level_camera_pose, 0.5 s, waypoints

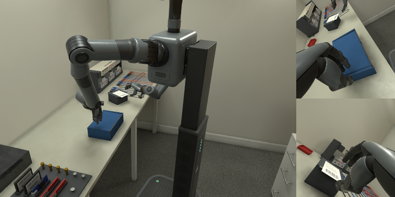R -132 742 1607, -54 71 45, -54 -71 46, 48, tips 17 15 123, 26 79 124, 6 79 125, -15 79 121. L -280 716 1137, 7 99 -8, -7 -7 -99, 20, tips 17 -29 123, 25 -65 125, 6 -65 125, -14 -65 121. Base. Camera 865, 1 45 90, 100 -2 0
R467686652446571545446429546048t500500500i500500500m500500500r500500500 L430679534507599492493493401020t500500500i500500500m500500500r500500500 B500500500

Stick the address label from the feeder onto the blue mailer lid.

R458695658446571545446430546032t500508500i500492500m500491500r500491500 L430679534507599493493493400020i500500499r499499500
